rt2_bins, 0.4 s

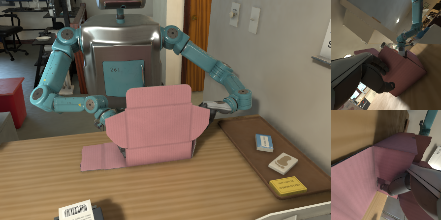R 626 -22 27, 81 -4 -59, 2 100 -5, 0, tips 18 46 123, 23 58 124, 4 56 124. L 570 252 85, 32 -63 -70, -10 71 -69, 34, tips 15 -22 124, 21 -72 125, 4 -71 126. Base. Camera 1363 -27 593, -87 17 -47, 18 98 1

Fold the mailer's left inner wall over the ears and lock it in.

0 128 128 128 128 128 128 255 128 128 128 128 128 128 128 128 128 133 97 125 153 112 94 161 128 128 128 128 128 128 128 128 128 128 128 128
